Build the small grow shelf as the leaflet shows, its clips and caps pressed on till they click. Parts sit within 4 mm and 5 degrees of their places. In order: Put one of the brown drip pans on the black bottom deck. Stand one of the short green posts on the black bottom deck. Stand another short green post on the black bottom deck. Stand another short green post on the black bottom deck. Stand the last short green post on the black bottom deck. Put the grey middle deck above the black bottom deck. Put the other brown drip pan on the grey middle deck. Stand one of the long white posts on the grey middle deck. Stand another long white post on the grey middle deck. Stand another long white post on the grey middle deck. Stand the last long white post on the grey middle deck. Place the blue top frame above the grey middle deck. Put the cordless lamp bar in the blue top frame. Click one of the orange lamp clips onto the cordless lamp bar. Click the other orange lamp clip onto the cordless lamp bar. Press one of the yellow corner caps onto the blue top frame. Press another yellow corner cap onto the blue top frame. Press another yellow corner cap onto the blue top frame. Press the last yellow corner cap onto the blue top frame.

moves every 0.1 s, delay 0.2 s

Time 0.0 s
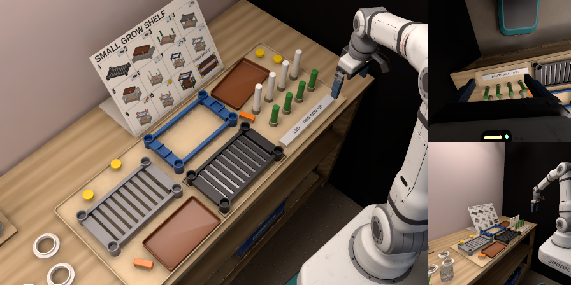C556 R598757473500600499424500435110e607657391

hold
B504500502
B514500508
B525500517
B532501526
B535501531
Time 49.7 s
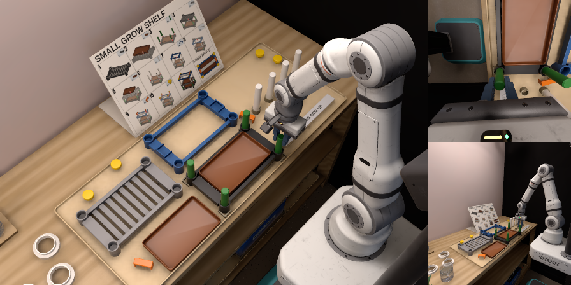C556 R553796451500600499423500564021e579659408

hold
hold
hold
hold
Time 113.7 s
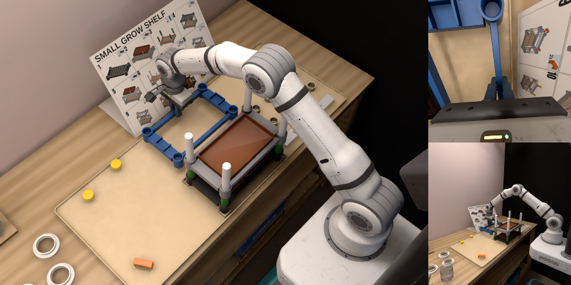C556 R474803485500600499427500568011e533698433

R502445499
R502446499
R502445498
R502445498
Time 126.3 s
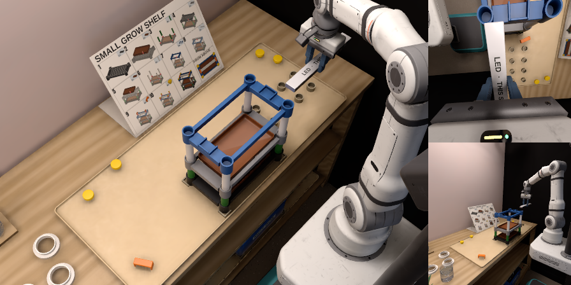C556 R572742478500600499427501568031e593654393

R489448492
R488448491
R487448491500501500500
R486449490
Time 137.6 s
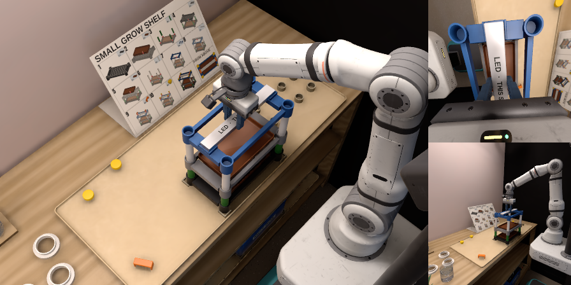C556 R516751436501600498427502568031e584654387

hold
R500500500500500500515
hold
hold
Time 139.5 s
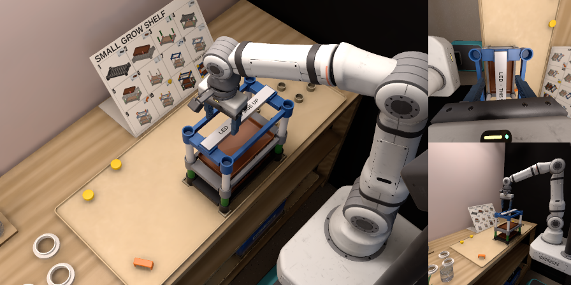C556 R507740425501600499421501561068e585654384

R466515459499491501500
R466517460500492501500
R467519461500492501500
R468522462499492501500
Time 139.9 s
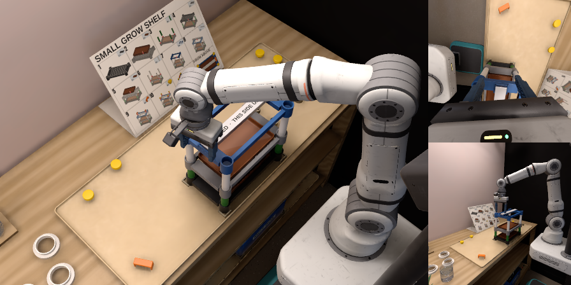C556 R492745407501600499413502550068e576655384

R469525463499491500500
R470528464500492500500
R471531465500493501500
R473533467500493501500
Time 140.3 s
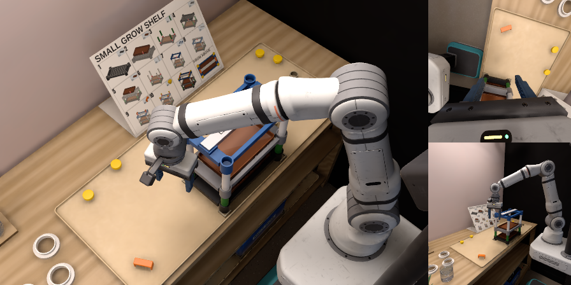C556 R478754391501600499408501538068e562659382

R475536470499493501500
R477540472499494500500
R480543476500495500500
R483545480500495501500
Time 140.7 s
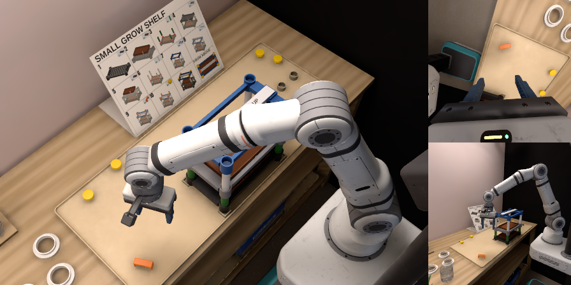C556 R466768376501600500404501528068e547666377

R486547484500496501500
R490549488500497501500
R494545492
R497538495
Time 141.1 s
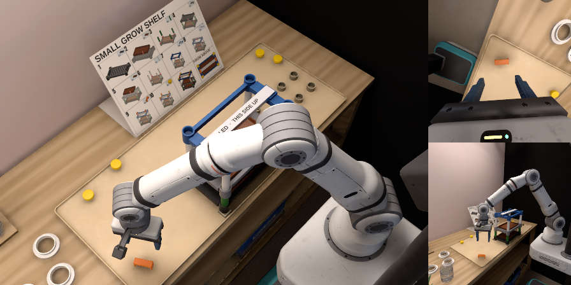C556 R458788367501600500402501521068e533676373

R499528498
R499518500
R500508500
R500502500
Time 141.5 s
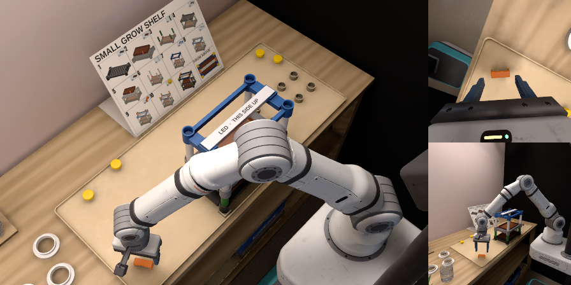C556 R456805364500600500402500520068e524684371

hold
hold
R500509501
R500517501500501500500
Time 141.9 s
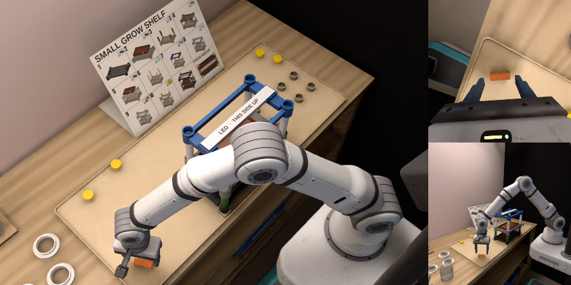C556 R456808364500600500402500520068e523685370

R500519500
R500514500499501500500
R501507500
R500502500500500500500
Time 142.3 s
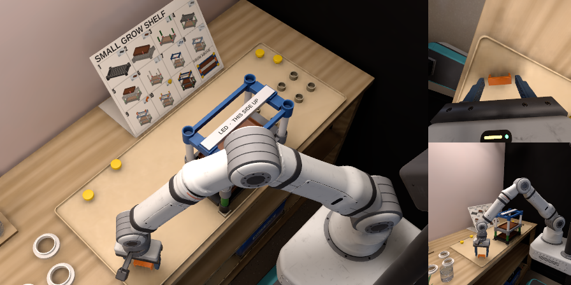C556 R456814365500600500402500521068e521688370

hold
hold
R500500500500500500469
hold
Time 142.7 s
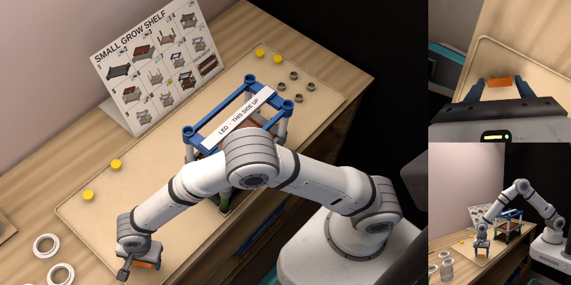C556 R456815365500600500402500521068e520689370

hold
hold
hold
hold
R500498500
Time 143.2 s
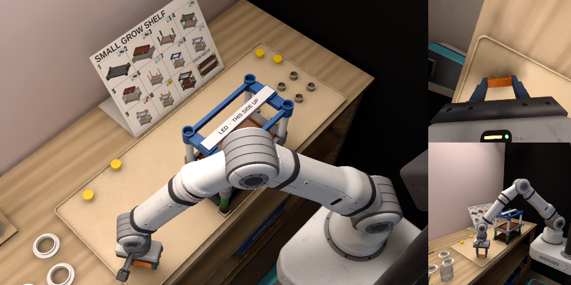C556 R456815365500600500402500521051e520689370

R500492500
R501484501
R503475503500501500500
R506468507500502500500
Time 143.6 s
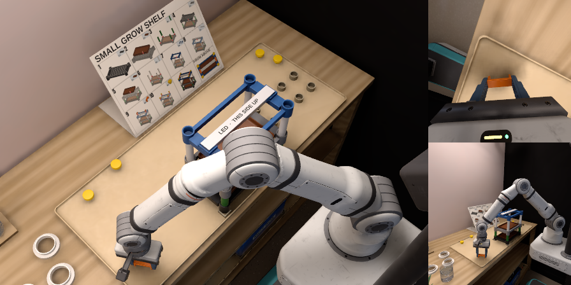C556 R456814365500600500402500521050e520688370

R510461513500504500500
R514456518500505499500
R518456522500506499500
R519457524500507500500
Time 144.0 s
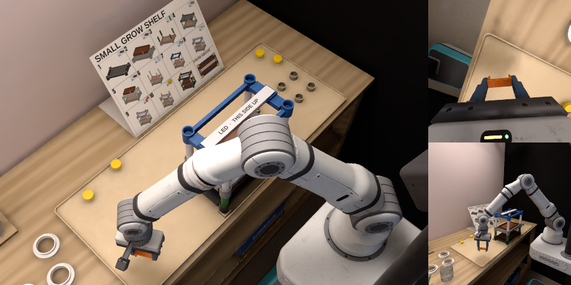C556 R458800368500600499403500524050e528680373

R520458525500507500500
R521459526501507499500
R522460527501508499500
R523461528500508500500
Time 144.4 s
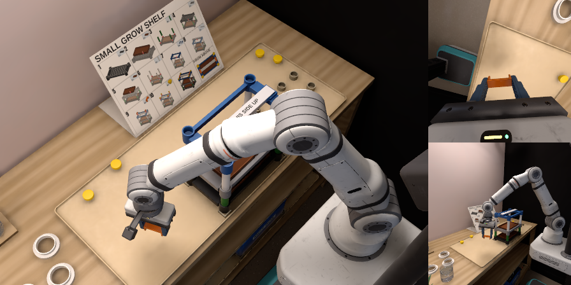C556 R466781378500600499406500534050e542669378

R523461529500508500500
R523462529500508499500
R523464530500508499500
R524465531501509500500
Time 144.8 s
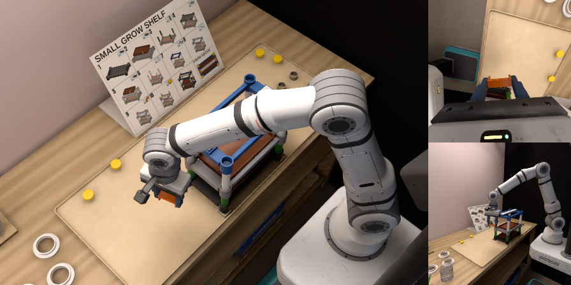C556 R476764390500600499411500545050e558661382

R525466532501509500500
R526468532500509499500
R526473532500509499500
R525479531500509499500
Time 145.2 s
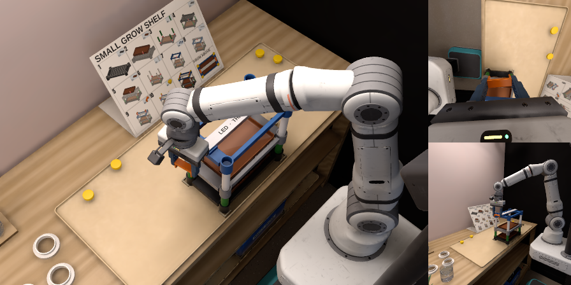C556 R487748404500600499417500556050e572656384

R520490524501507500500
R512501517501504500500
R507510510500502499500
R504514505500502500500
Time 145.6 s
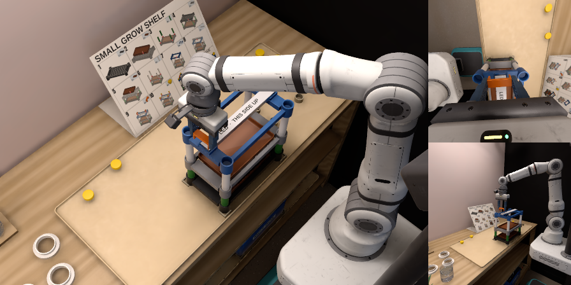C556 R498739416500600499425500566050e581654384

R502515502
R501513500
R500508500
hold
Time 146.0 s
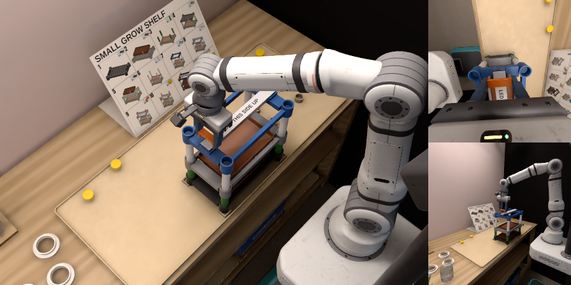C556 R500745419500600499427500568050e580655385

hold
hold
R500501500
R500503500
R500504500
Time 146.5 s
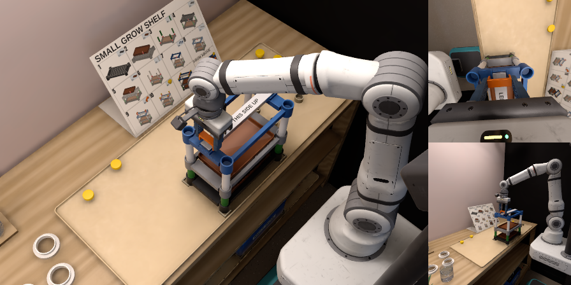C556 R500747419500600499427500568050e580655385

R500504500
R500504500
R500504500
hold
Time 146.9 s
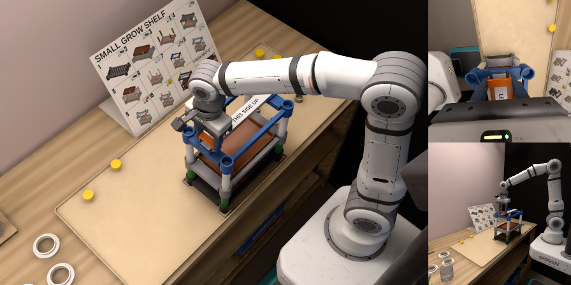C556 R500748419500600499427500568050e579655386

hold
hold
R500501500
R500503500
R500504500
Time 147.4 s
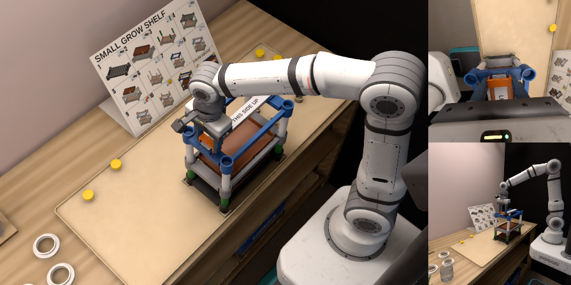C556 R500749419500600499427500568050e579655386

R500504500
R500505500
R500507500
R500509500
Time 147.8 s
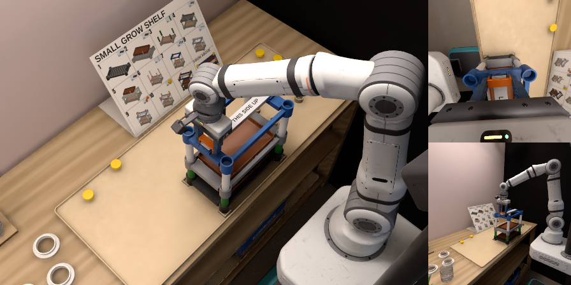C556 R500751419500600500427500568050e578655386

R501511500
R500511500
hold
hold
R500505500
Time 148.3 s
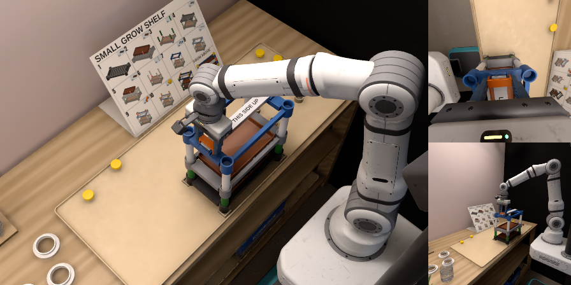C556 R500751419500600500427500568050e578655386

R500500500500500499513
R500500500
R501500500
R501500500500500500500
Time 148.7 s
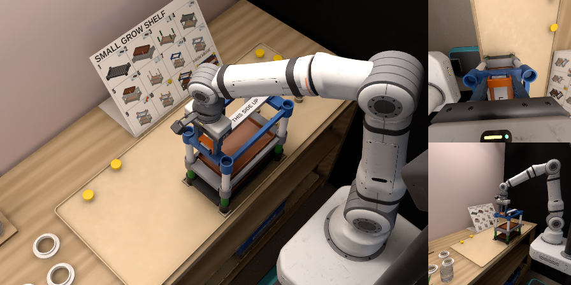C556 R500751419500600499427501568050e578655386

hold
hold
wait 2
R500488500
R500477501
